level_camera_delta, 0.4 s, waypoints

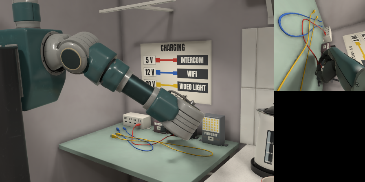R 157 423 1205, 37 84 39, -62 -10 78, 0, tips 17 35 106, 19 53 108, 7 44 64, -10 42 57, -22 41 52. Base. Camera 455, -1 17 99, 100 5 0

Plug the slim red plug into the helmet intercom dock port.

R496421503538499533500t501506497i501495497m500501499r499501499l500500499 B500500500
